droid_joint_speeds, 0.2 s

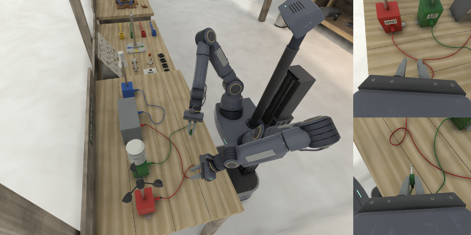R joints 12 31 38 128 124 -18 7, 384 -13 85, 24 47 -85, 89 -46 -1, 14. L joints 56 13 48 126 135 -11 6, 463 258 127, 60 -19 -78, -30 -96 0, 29. Torso joints 487. Base. Camera 668 621 1010, -19 -62 -76, -97 26 3

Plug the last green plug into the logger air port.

[-0.58, -0.17, -0.79, -0.15, -0.05, 0.14, 0.67, 1.00, 0.03, -0.01, 0.03, 0.00, 0.03, -0.01, -0.02, 0.74, -0.004, 0.000, 0.000, 0.00]
